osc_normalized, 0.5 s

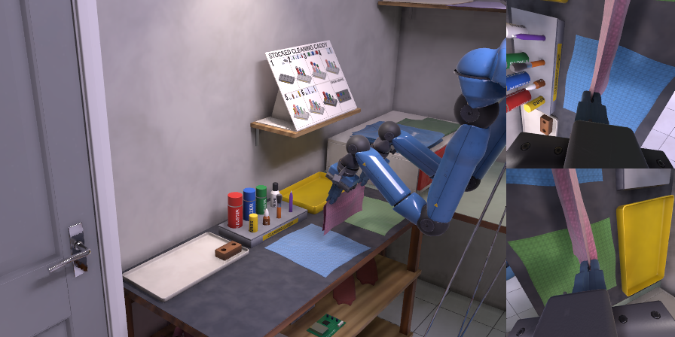R 507 25 166, 38 2 -93, 93 2 38, 3. L 504 234 166, 37 1 -93, -93 -2 -37, 3. Base. Camera -414 1704 938, 61 -71 -36, -76 -66 0

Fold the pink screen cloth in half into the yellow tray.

[0.000, 0.000, 0.000, 0.000, 0.000, 0.000, 1.00, 0.000, -0.005, 0.002, 0.000, 0.000, 0.000, 0.89, -0.001, 0.005, 0.000]
